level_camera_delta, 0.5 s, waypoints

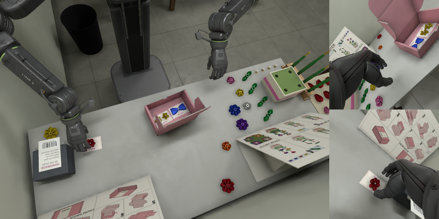R -255 747 161, 0 100 0, 24 0 -97, 50, tips 13 8 104, 18 70 106, 3 71 105, -11 71 102, -23 73 92. L 247 666 445, 0 100 1, -20 0 98, 34, tips 13 -16 104, 17 -62 106, 4 -63 105, -10 -63 103, -23 -65 92. Base. Camera 1584, 7 93 37, 100 -7 0

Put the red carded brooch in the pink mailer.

R499544496500500500501t500500500i500500500m500500500r500500500l500499500 Lt499500500i500500500m500501500r500500500l500500500 B500500500
